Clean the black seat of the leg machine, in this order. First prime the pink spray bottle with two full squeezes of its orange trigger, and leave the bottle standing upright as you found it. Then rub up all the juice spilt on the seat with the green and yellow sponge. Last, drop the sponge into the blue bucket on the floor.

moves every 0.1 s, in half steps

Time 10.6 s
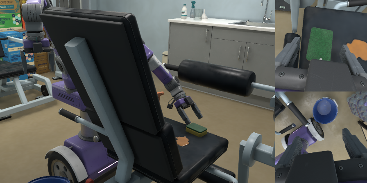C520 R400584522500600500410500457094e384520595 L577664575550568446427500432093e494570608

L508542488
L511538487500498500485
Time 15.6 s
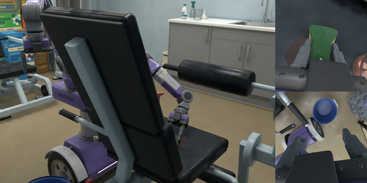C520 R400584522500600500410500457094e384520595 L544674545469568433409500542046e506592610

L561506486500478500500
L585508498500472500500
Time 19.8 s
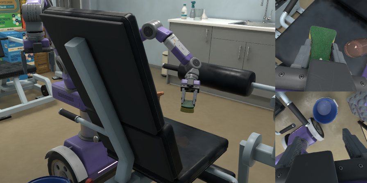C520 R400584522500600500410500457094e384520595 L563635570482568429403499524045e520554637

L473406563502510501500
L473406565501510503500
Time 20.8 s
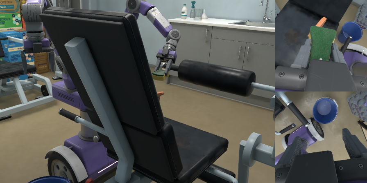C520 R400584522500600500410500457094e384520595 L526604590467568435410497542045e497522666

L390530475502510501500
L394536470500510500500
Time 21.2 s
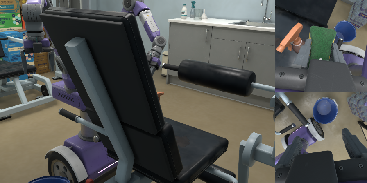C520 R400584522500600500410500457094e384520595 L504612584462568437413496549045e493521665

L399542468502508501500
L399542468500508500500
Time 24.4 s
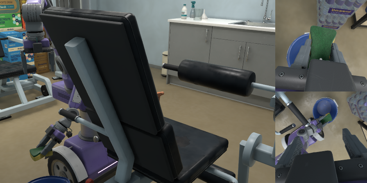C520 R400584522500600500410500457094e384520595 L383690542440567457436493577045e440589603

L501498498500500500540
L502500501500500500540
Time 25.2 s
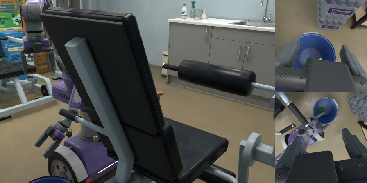C520 R400584522500600500410500457094e384520595 L383690541440567456436493577094e440588603

L511492504500498500500
L527480509
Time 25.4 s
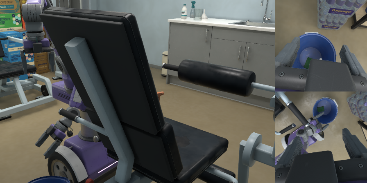C520 R400584522500600500410500457094e384520595 L384690542440567456436493576094e440587603

L544466514500496500500
L557460520500494500500
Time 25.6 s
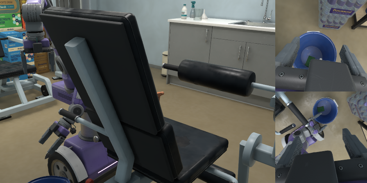C520 R400584522500600500410500457094e384520595 L390685544441567455434493575094e442582603

L555460520
L545468517500496500500
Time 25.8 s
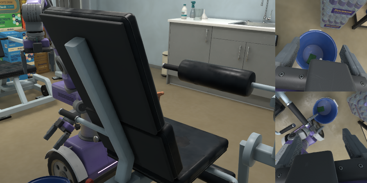C520 R400584522500600500410500457094e384520595 L395682545442567454434493574094e444576603

L529480509
L511492504
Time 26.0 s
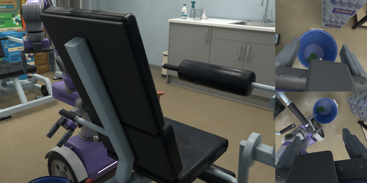C520 R400584522500600500410500457094e384520595 L398679546442567453433493574094e446573604

hold
hold
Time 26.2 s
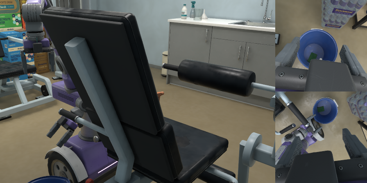C520 R400584522500600500410500457094e384520595 L398679546442567453433493574094e446572604

hold
hold
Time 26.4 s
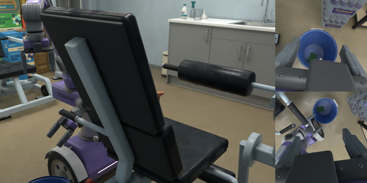C520 R400584522500600500410500457094e384520595 L398679547442567453433493574094e446573604

hold
hold
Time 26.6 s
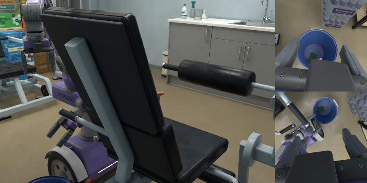C520 R400584522500600500410500457094e384520595 L398679547442567453433493574094e446573604

hold
hold
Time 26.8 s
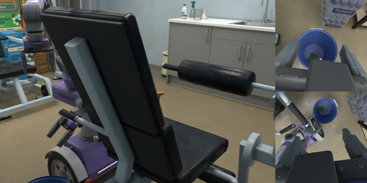C520 R400584522500600500410500457094e384520595 L398679547442567453433493574094e446573604

hold
hold
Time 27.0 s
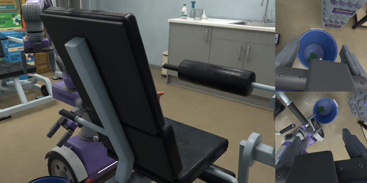C520 R400584522500600500410500457094e384520595 L398679547442567453433493574094e446573604

hold
hold
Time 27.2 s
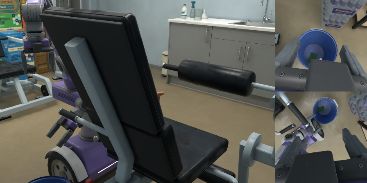C520 R400584522500600500410500457094e384520595 L398679547442567453433493574094e446573604

hold
hold
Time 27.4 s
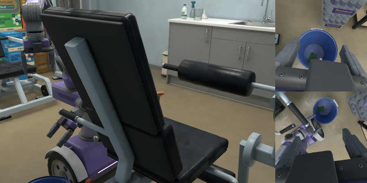C520 R400584522500600500410500457094e384520595 L398679547442567453433493574094e446573604

done
